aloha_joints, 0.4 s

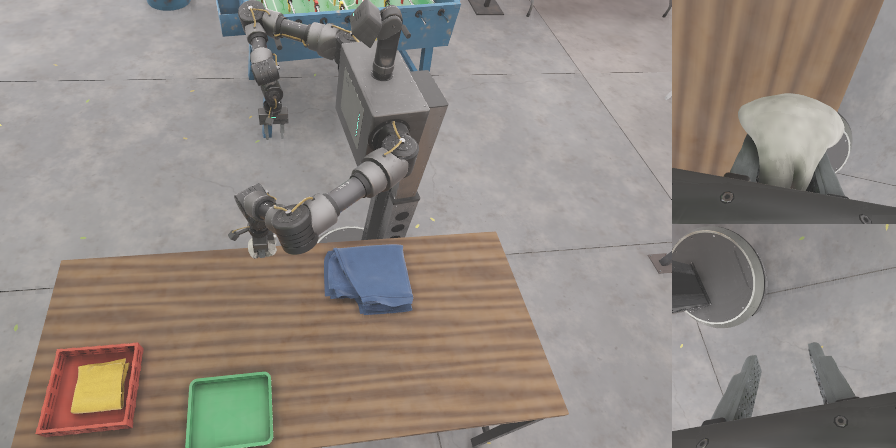R joints 92 42 -110 138 -71 -14 99, 354 -240 1009, 1 9 -100, 100 -10 0, 48. L joints 89 32 -115 104 -65 -6 -25, 485 242 950, 0 0 -100, -9 -100 0, 32. Torso joints 869. Base. Camera 523 1034 2239, -20 -54 -82, -97 25 8
[1.557, 0.560, -2.012, 1.810, -1.136, -0.110, -0.439, 0.29, 1.607, 0.727, -1.927, 2.413, -1.234, -0.238, 1.729, 0.44, 0.869, 0.000, 0.000, 0.000]

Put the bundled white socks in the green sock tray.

[1.557, 0.558, -2.011, 1.811, -1.137, -0.110, -0.436, 0.29, 1.608, 0.726, -1.926, 2.416, -1.235, -0.240, 1.732, 0.44, 0.869, 0.112, 0.000, -0.006]
